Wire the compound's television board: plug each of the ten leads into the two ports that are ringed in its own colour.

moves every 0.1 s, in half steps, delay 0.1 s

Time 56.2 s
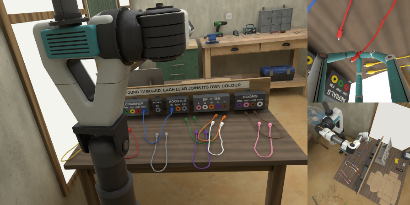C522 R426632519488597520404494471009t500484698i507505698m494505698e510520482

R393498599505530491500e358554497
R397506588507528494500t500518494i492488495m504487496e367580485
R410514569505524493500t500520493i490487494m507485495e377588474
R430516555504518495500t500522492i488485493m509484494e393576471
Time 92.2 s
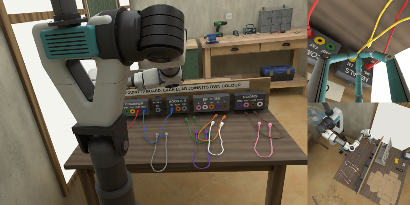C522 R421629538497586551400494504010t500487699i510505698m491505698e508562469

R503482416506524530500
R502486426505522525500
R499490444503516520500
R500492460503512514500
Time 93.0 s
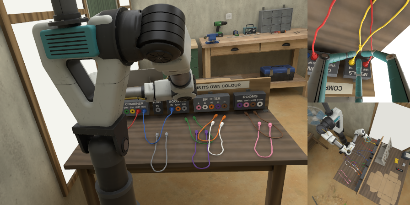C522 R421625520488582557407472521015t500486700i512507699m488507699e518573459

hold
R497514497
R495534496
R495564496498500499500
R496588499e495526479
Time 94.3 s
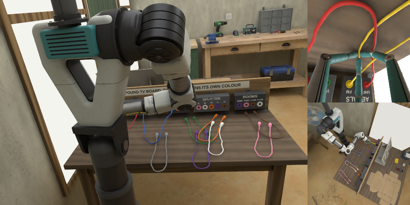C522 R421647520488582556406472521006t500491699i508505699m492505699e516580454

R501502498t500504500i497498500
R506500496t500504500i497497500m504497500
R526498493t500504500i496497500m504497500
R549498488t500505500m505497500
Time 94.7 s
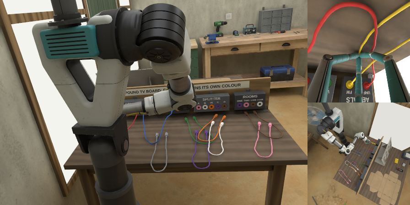C522 R421647520488582556406472521000t500495700i506505700m494504700e517580453

R573498482500502500500t500506500i495495499m506496499
R584500480i494495499m507496499
R578500480t500506499i493494499e577492477
R561502484500500500500t500500498i498496498m501498498
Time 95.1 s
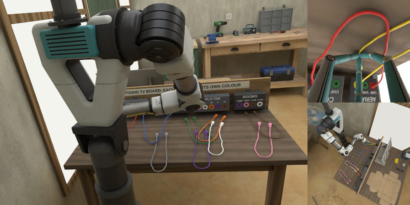C522 R432647518488582556407471522000t500496701i506506702m495504702e528580450

R538500489t500493497i503498497m496501497
Rt500487497i509501496m492504497
R507496498t500480498i515505497m488507499
Rt500480500i517508499m489506501
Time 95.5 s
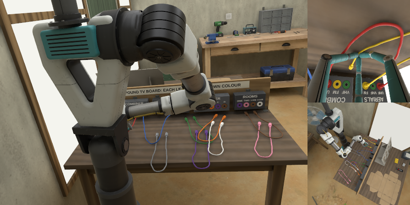C522 R438647516488582556407471522011t500488698i510505698m490506699e533579448

R499494502499494497500t500484500i513506500m493504500
R499492504497486497500t500490501i505503501m502499499
R495488509494474493500t500503501i494497500m509495497
R493482514490466492500t500511500i487493498m514492496
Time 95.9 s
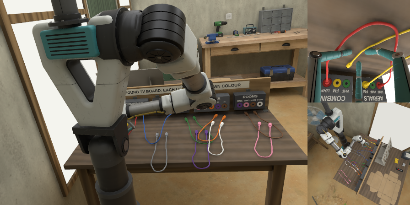C522 R438646516487582555406472518036t500472697i523512698m483510699e534577450

R489478517489458490500t500513499i485492497m513492496
R487476519489454490500t500508499i490495498
R485482522489450490500t500495503i508505504m486508504
R483488523487450489500t500493503
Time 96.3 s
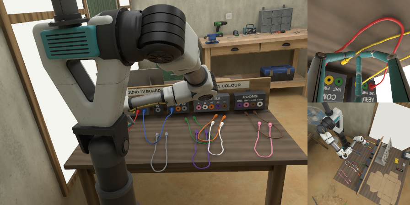C522 R436644519480586547402478499006t500485697i508504695m497502695e536568456

R481492527487450489500i510506503e493426553
R481494527487450489500e484426554
R481494529487450489500e479426552
R481494529487450489500e471432549
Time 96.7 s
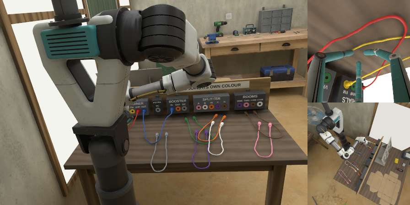C522 R434643522475590536404483477031t500478700i519511699m481511700e535560462

R479496528489450490500e466434547
R479496528489452490500e458438544
R479496528490452488500e451444541
R479494527490452488500
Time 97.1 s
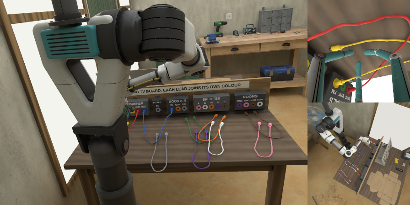C522 R431643526472594522414486451032t500478700i520511699m481511700e528548472

R480494525489456490500
R483494522491462490500
R486496516492470493500
R490496511495478496500
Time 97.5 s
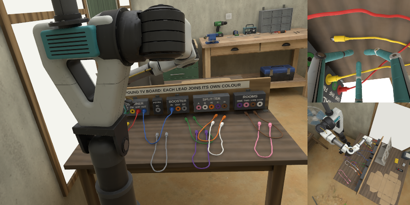C522 R428643529474596510427487433032t500478700i520511699m481511700e520542476

R492498504497486497500
R496498500
hold
hold
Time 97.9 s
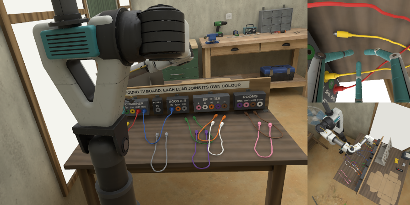C522 R427643530475597507432487428032t500478700i520511699m481511700e517542477

hold
R498482499
R498462499500502500500
R502432501500508500500
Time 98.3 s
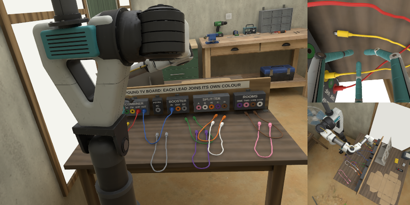C522 R427641530475597507432487428032t500478700i520511699m481511700e518541477

R506414500500514500500e524448509
R512428502500526500500e528458504
R516454502500536500500
R518482503500544500500
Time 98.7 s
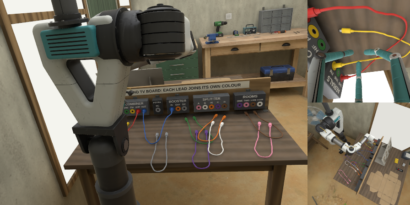C522 R429631530475597509426487434032t500478700i520511699m481511700e521535478

R520494503500548500500
R522500504500550500500
R520500503500550500500
R522502504500550500500
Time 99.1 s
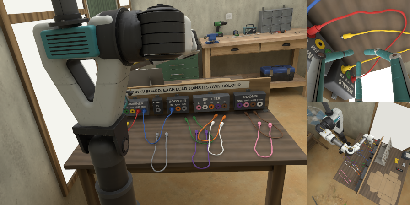C522 R432630532478597515412487455032t500478700i520511699m481511700e524535477

R521502506500550500500
R520502503500550500500
R519502505500550500500
R519502505500550500500e503506497
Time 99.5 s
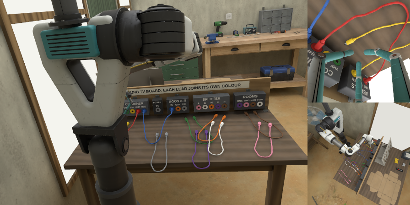C522 R436630533483597520403487480032t500478700i520511699m481511700e526537476

R519502505500548500500e501508498
R518502504501544498500
R516500504501538498500
R510500502500528500500
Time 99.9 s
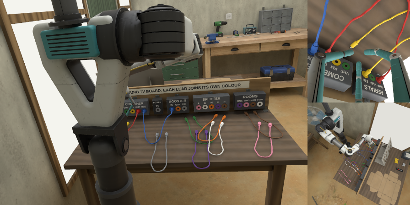C522 R440631534488597523401487505032t500478700i520511699m481511700e527539475

R506500500500520500500
R504500500500512500500
hold
R500498500
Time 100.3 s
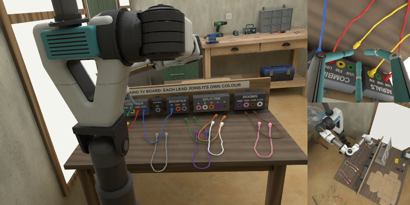C522 R442631535491597524402487516032t500478700i520511699m481511700e527540475

hold
hold
R496518499
R496542499
R497568497
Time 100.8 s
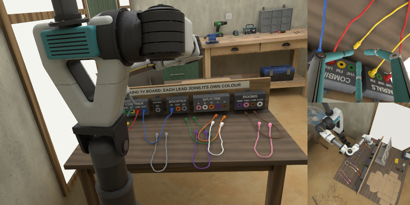C522 R442633535491597524402487516032t500478700i520511699m481511700e526541474

R496580499
R497574497
R499560497t500503500i498499500m502498500
R498538499500502500500t500506500i496498500m504497500
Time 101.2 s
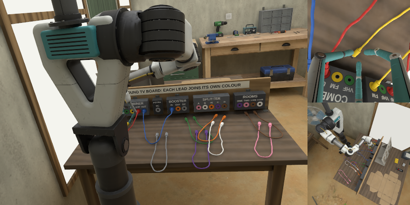C522 R441644535491597524402487516032t500478700i519511699m481511700e524547473

Rm504497500
R498508499t500506500i496498500m505498500
R498506499t500505500i496497500m505498500
Rt500505500i496497500m505498500
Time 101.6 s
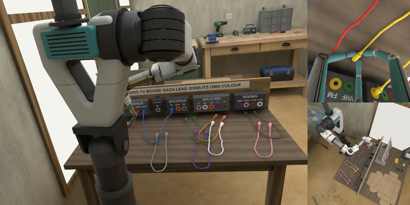C522 R442647535492597524402487517019t500485700i515509699m487508700e523550472

Rt500501500i499499500m501499500
Rt500508497i491494496m509494496
Rt500515494i483489492m518488491
Rt500520493i478485490m523485489
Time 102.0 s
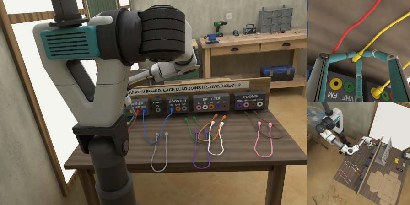C522 R442647535492597524402487517012t500487699i510509698m491508698e523550472

Rt500519493i482486492m518485491
R497500497i483486492m513485493
R497482497501498498500i484486492m511484494e504482506
R499460497501492496500i485485492
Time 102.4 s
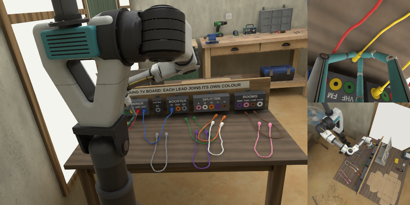C522 R442647534492597524402487517009t500487699i509508698m495507697e523549472

R504432500502482490500t500516494i489487494m507485495
R513418499502470484500t500513496i493489496m503487497
R526430505503466482500m502487497
R538454514503466482500t500516494
